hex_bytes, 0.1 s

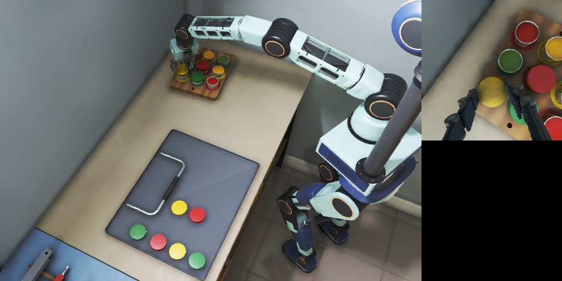R -117 1206 1201, -12 95 28, 91 0 42, 52. Base. Camera 2072, 0 82 57, 100 0 0

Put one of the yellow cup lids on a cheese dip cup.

7EC7FD841800800800A3F800800800
